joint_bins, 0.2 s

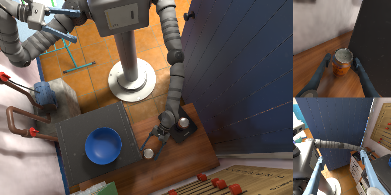R joints 77 60 -1 120 -82 108 -33, 293 -214 588, 25 88 -40, 97 -22 12, 124. L joints 73 2 -81 29 -70 31 -59, 842 -53 91, 58 -64 -50, -74 -67 0, 80. Camera 862 -76 1255, -28 8 -96, 27 96 0

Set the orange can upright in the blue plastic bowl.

128 128 128 128 128 128 128 255 128 128 128 128 128 128 128 125
